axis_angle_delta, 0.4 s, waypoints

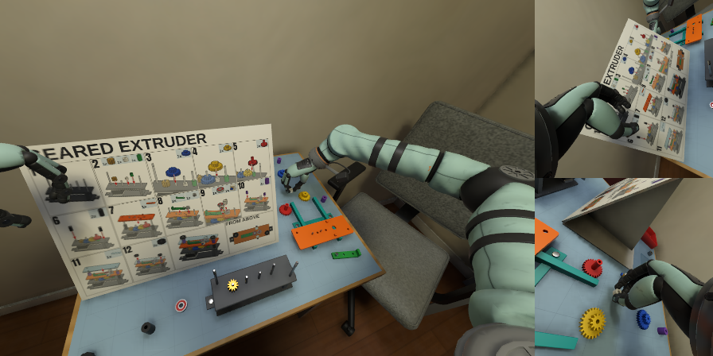R 569 -293 36, 0 -1 -100, 32 95 0, 4, tips 13 32 104, 20 51 106, 5 46 105. L 463 160 254, 1 0 -100, -76 65 -1, 28, tips 13 -19 104, 20 -60 106, 5 -60 105. Base. Head -21 29. Camera 236 -33 483, 63 -32 -71, -35 -93 11

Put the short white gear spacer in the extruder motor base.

right position: -8.9 1.8 4.1; rotation: 0.01 0.00 1.00 29.3; gripper: 0.0; thumb: 0.1 1.3 -0.4; index: -0.2 -0.9 -0.3; middle: 0.0 -0.5 -0.2
left position: 0.0 0.0 0.0; rotation: -0.63 -0.76 0.16 0.6; gripper: 2.8; thumb: 0.0 0.0 0.0; index: 0.0 -0.1 0.0; middle: 0.0 0.0 0.0
base: 0.0 0.0 0.0
